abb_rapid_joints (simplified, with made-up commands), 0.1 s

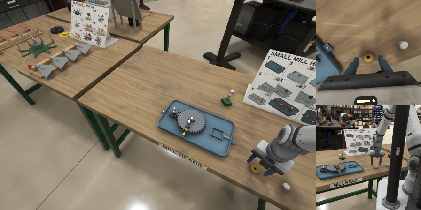R joints -36 26 122 0 32 -159, 416 256 40, 0 0 -100, 24 -97 0, 58. Torso joints 500. Base. Head 65 49. Camera -44 221 669, 28 60 -75, 91 -42 0
MoveAbsJ [-35.6,25.5,121.9,0.2,32.3,-158.5], v10, fine, tool0;
g_MoveTo 58.4;
Set_torso [500.0];
Set_base [0.0,0.0,0.0];
Set_head [65.3,48.7];

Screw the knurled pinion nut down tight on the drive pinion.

MoveAbsJ [-35.6,27.2,122.4,0.2,30.1,-158.0], v100, fine, tool0;
Set_base [0.1,0.1,0.0];
